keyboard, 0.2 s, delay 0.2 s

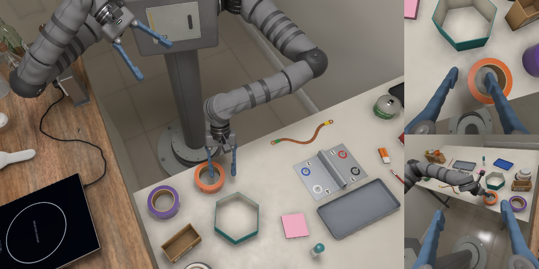R -188 702 661, 66 64 -40, -56 7 -82, 124. L 3 1047 450, 2 87 -48, -100 0 -4, 60. Camera 1115, -6 87 50, 100 7 0

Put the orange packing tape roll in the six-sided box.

L> f5
